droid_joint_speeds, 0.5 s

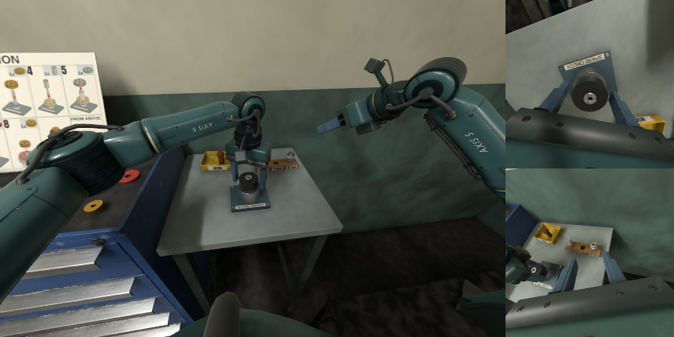R joints 59 62 -28 115 -106 78 18, 523 -274 211, 71 32 -63, 41 -91 0, 46. L joints 93 2 -84 69 -89 97 -141, 490 -49 72, -1 0 -100, 49 87 0, 75. Torso joints 302. Base. Head -7 37. Camera 116 -11 395, 80 -10 -60, -13 -99 0

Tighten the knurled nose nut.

[0.00, 0.00, 0.00, 0.00, 0.00, 0.00, 0.00, 0.58, 0.10, 0.01, 0.06, 0.00, 0.05, 0.08, 0.00, 0.32, 0.000, 0.000, 0.000, 0.000, 0.00, 0.00]
